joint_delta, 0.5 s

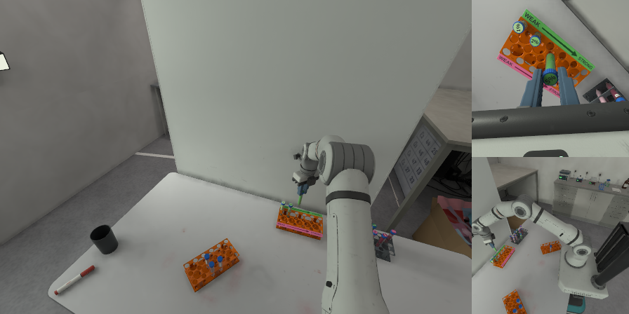R joints 2 54 71 0 55 -36, 733 -19 200, 1 0 -100, 57 -82 1, 19. Torso joints 574. Base. Camera 10 165 872, 81 14 -57, 18 -98 0

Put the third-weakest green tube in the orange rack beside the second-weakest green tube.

R500527501500472500495
